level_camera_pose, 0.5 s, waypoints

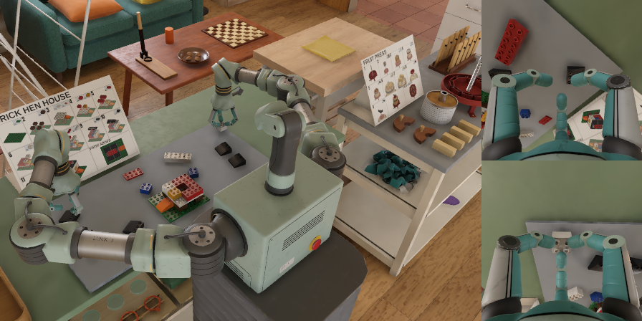R -14 1081 1472, 0 100 0, 25 0 -97, 22, tips 0 -19 133, 17 9 132, -17 9 133. L -445 1014 938, 0 100 0, -95 0 -31, 32, tips 0 24 132, 21 -12 132, -20 -12 132. Base. Camera 1965, 4 65 76, 100 -6 0
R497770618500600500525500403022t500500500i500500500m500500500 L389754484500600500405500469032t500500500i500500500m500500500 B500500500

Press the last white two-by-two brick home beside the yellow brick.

R490757594500600500524500403007t500509494i486492490m515492489 Li499500500
